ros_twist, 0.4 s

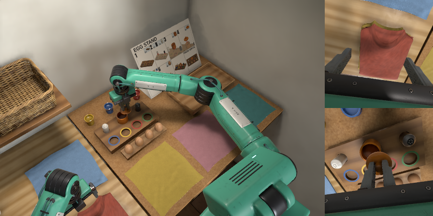R 745 -125 133, 0 0 -100, -18 -98 0, 15. L 477 281 169, -1 0 -100, 0 -100 0, 110. Base. Camera 90 266 1070, 44 -43 -79, -69 -72 1

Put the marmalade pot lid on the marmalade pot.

right_twist: {linear: {x: 0.033, y: 0.038, z: -0.026}, angular: {x: 0.00, y: 0.00, z: 0.00}}
right_gripper: {position: 0.009}
left_twist: {linear: {x: 0.000, y: 0.000, z: 0.000}, angular: {x: 0.00, y: 0.00, z: 0.00}}
left_gripper: {position: 0.110}
cmd_vel: {linear: {x: 0.000, y: 0.000}, angular: {z: 0.000}}
